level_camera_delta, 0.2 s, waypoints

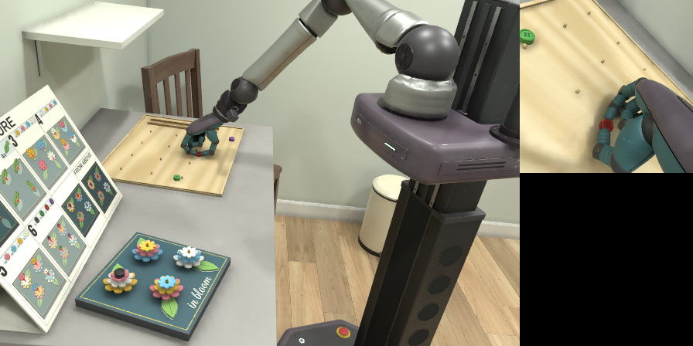R -111 605 1185, 0 100 0, -100 0 -4, 4, tips 18 32 106, 19 60 108, 6 43 66, -10 40 59, -21 40 53. Base. Camera 1429, 5 48 88, 99 -11 0

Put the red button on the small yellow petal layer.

R500493500500499500496t500504498i501494498m500501497r499502498l500501498 B500499500
